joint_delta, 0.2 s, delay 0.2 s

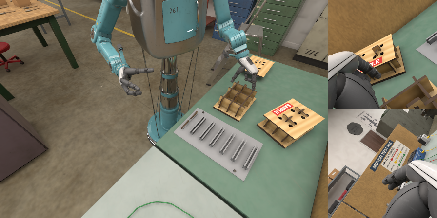R joints -35 24 13 122 22 6 102, 381 -330 1227, 76 63 16, 65 -76 -4, 96, tips 15 -12 123, 21 106 124, 4 106 125. L joints 13 21 -32 108 -3 -78 58, 455 175 1046, 9 -12 -99, -94 -33 -5, 66, tips 16 9 124, 15 -102 125, 6 -44 74. Torso joints 553. Base. Camera 830 -488 1587, -59 31 -74, 48 87 -2

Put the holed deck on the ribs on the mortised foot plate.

R500500500500500501500500 L505657602443799616325481t500487501i500512501m500500500 B500500500
